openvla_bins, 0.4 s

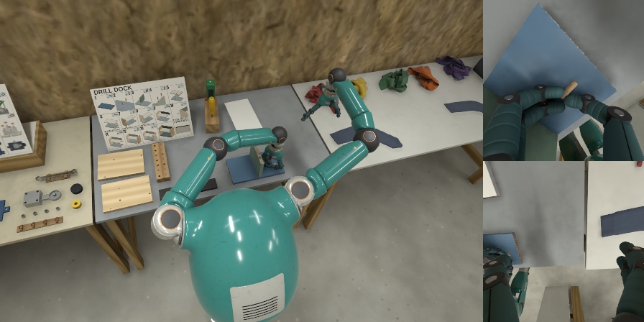R 371 -207 1451, -8 59 81, 96 -17 22, 126, tips 0 -88 138, 12 87 138, -12 87 139. L 141 26 1500, -8 59 80, 84 47 -26, 0, tips 0 10 129, 12 -7 130, -12 -5 129. Base. Camera 1235, 7 -58 -81

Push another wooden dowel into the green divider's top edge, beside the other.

128 128 128 128 128 128 255 128 128 128 128 128 128 128 128 128 129 121 118 128 128 128 0 128 128 128 128 128 128 128 128 128 128 128 128
